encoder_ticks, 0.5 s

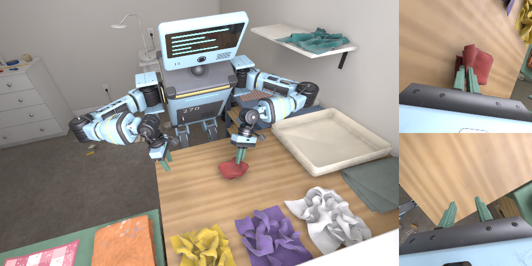R joints 121 62 -79 129 94 -87 -3, 426 -231 852, 6 16 -98, 94 -35 0, 44. L joints 119 44 -93 131 58 -66 107, 470 80 803, 41 -36 -84, 14 -89 44, 6. Torso joints 284. Base. Camera 1044 -200 1488, -76 15 -63, 26 96 -8
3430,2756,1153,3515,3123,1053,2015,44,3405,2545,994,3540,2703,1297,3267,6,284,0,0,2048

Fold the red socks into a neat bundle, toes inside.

3434,2756,1155,3515,3127,1050,2016,44,3394,2586,976,3555,2673,1358,3270,5,282,0,0,2048
